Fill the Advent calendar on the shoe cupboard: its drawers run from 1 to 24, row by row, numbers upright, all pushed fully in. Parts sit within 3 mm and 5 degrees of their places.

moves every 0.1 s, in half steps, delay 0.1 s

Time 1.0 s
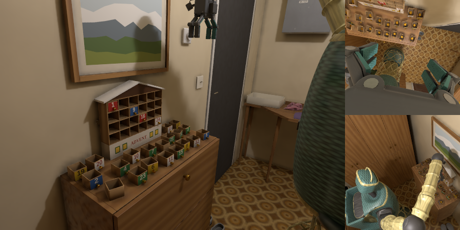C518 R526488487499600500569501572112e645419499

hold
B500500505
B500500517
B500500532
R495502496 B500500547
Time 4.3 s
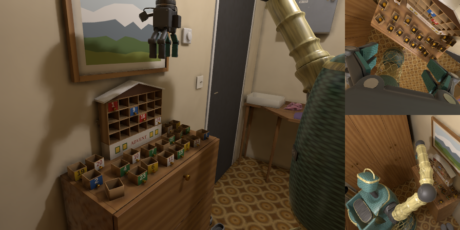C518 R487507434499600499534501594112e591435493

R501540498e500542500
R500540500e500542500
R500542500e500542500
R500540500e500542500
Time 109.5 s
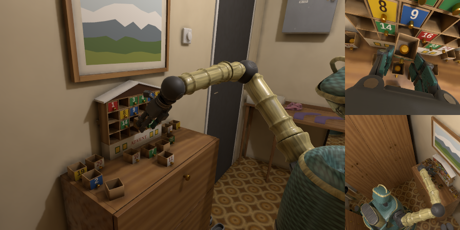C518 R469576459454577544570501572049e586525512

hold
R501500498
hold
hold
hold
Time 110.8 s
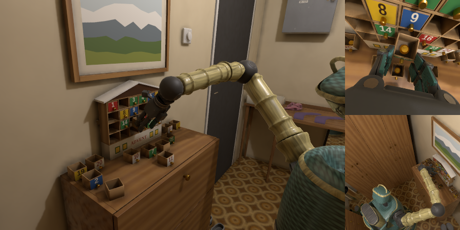C518 R467577460454577544570501571049e585525512

R492500504e496510507
R493502502e494510506
R494508498498500499500e493504502
R496508494
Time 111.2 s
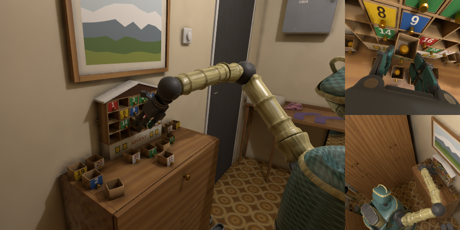C518 R466577461454577544570501571049e584526513

R495506496500498500500
R493502502499496497500
R492498504496494494500
R492498506494492494500
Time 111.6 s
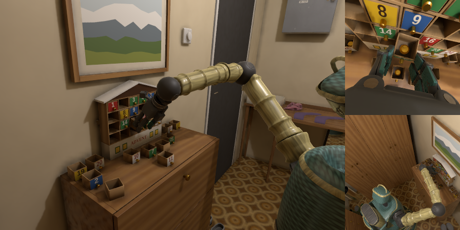C518 R465577461454578543569501572049e584526513

R493496508494490494500
R493496508494490494500
R494496506494490492500
R494496506494492492500
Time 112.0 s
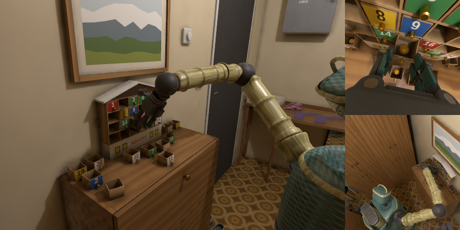C518 R464576463456582537565501576049e584528515

R494496506496492494500
R494496506496492494500
R493496508496494494500
R495494509496494494500
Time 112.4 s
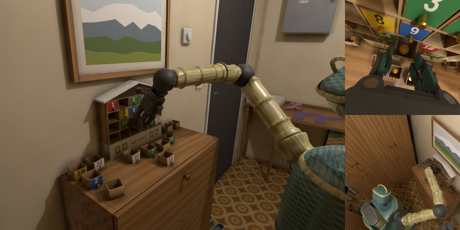C518 R463575465458585532561500579049e584530517

R496494507497496495500
R493496508499498497500
R490500505
R492500506e495508503
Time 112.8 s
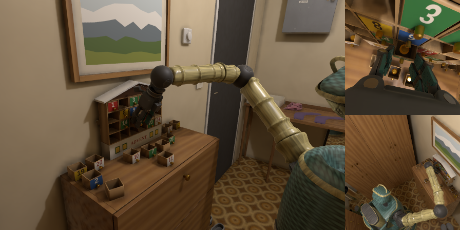C518 R462575467460587529559500581049e584531517

R492500506
R494500504
R497498501
hold
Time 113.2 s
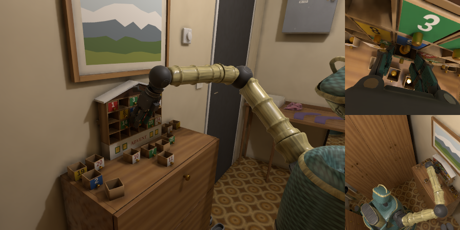C518 R460575468460587529559500581049e583532517

hold
R500500500500500500512
hold
hold
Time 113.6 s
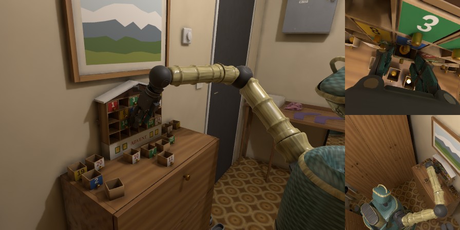C518 R460575468460587529559500581058e583532517

hold
R501500496
R513504487
R525510477
R524508478
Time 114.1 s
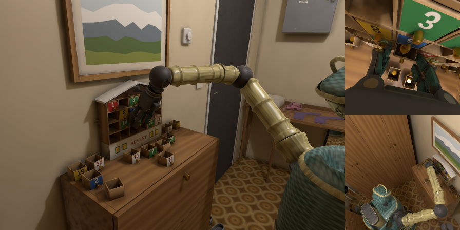C518 R461575467460587529559500581061e583532517

R515504486
R506502494500500500500
hold
hold
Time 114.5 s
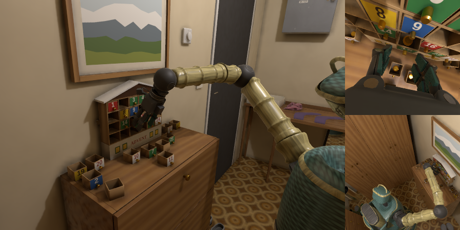C518 R465577464460587529559500581061e585531517

R500500500500500500468
hold
hold
hold
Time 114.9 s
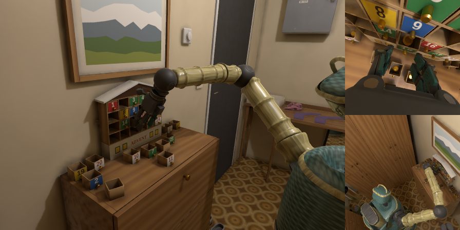C518 R465577464460587529559500581045e585531518

R498498499
R490498505e493506502
R480500515e489510503
R475502519e487510502
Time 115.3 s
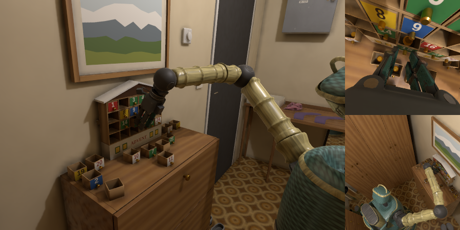C518 R464576464459587529559500581029e585531518

R475500517
R484498509
R492498504
R497500503
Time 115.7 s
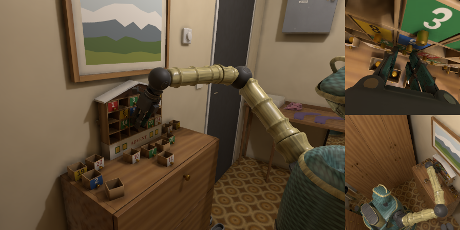C518 R460577468460587529559500581029e582532518

R497500503
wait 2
R506500496
R519500487
R539502473e518494504
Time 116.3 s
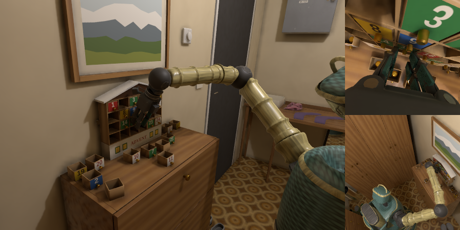C518 R460577467460587529559500581029e582532517

R554508459500500500533e522494505
R565518450e523492506
R574526442500498500500e526490504
R577528439e524490504
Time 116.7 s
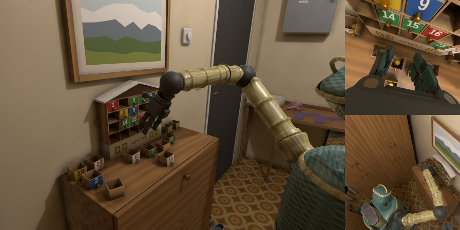C518 R473580458459586529559500581061e587531519

R579532440e521490501
R576534441501498498500e517490499
R574532442e512488496
R568530447499498497500e510488495
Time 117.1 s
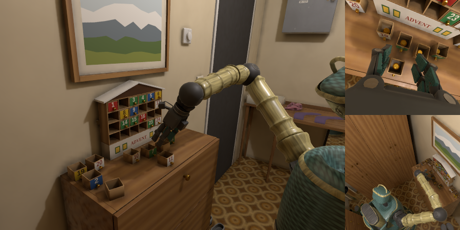C518 R490587446458586529558500582062e592528519

R560526453e508488494
R548520463e504492493
R539516471e502492494
R528512480
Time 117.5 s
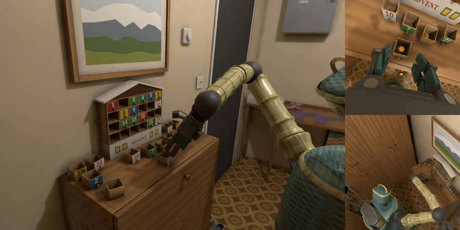C518 R502592437458586529557500582062e594526517

R517508487
R507504492501498498500
hold
hold
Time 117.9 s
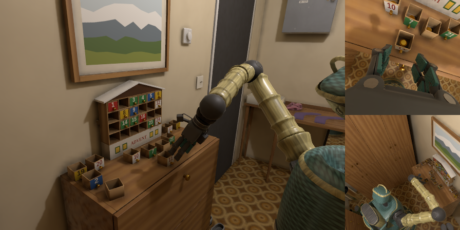C518 R505593434459586529557500582062e594524516

R500500500
R500502500
R496512501
R491524503500502500500
R484538505e478514503
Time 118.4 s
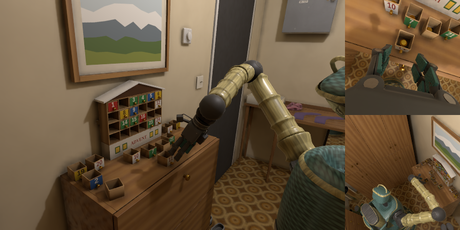C518 R504594434459587529557500582062e593525516

R477546505500502500500e472520503
R473542510499502502500
R477530513
R484514511
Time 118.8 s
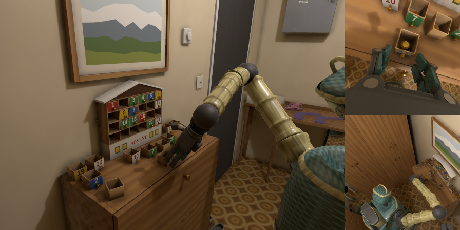C518 R500603436459587529558500581062e588528517

R489506507500500500500
R493502502
hold
hold
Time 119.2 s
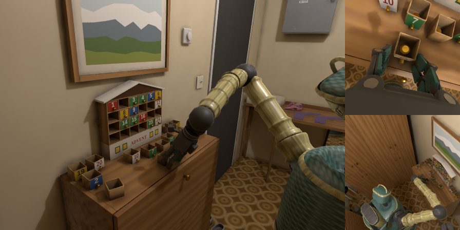C518 R497605438459587529558500581062e587529517

R502500501500500500475
R500500500
hold
hold
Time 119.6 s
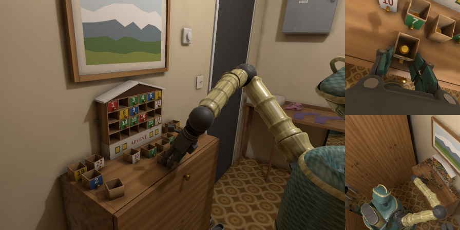C518 R497605438459587529558500581049e587529517

hold
hold
R500488500
R499472502
R497448514501502503500e522492505
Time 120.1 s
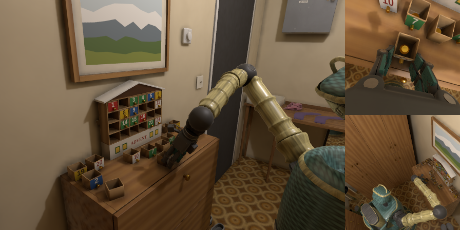C518 R497604438459587529558500581049e587529517

R495432528503504503500e530494510
R492426550503506503500e541496516
R486426567504508506500e549498518
R484428579508508509500e548502520
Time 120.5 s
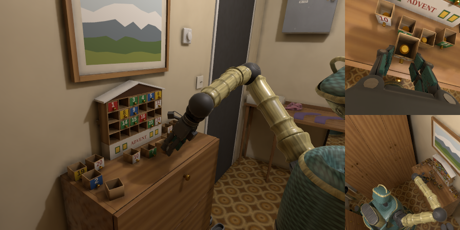C518 R496591444458585531560500580049e594528519

R484434585508510509500e546506521
R484436587508510509500e542506520
R482440585508510509500e536506518
R482446578508510509500e529506514
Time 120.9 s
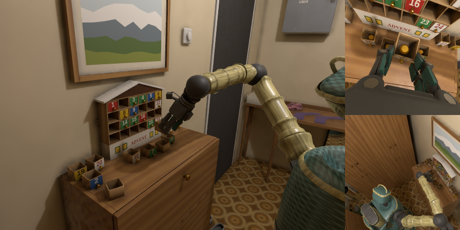C518 R492577462456582537565501576049e604529524

R481454570508508509500e522506509
R477464556506506506500e513504506
R477476543e503502503
R480488529504502501500e497502501
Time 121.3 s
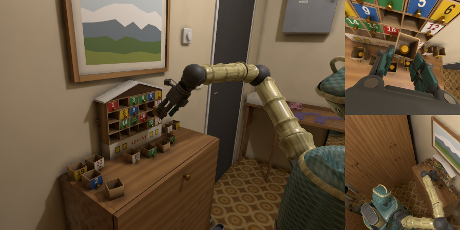C518 R488567478454578543569502572049e609530527

R484496516
R492498506
hold
R500500500499500502500
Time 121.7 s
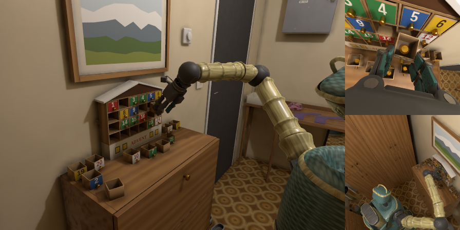C518 R485565482454577544570501571049e608531527

hold
hold
R496498501
R492498504500498500500
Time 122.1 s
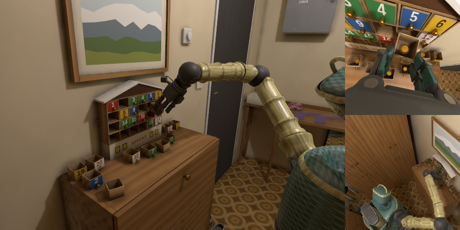C518 R485565482453577544570502571049e608531527

R492500506
R492502506
R493502502
R494506498
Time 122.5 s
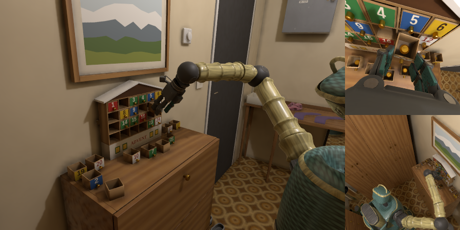C518 R483565484453577544569502572049e608531527

R495508496
R495506496
R494502498499498497500
R495498503496494494500
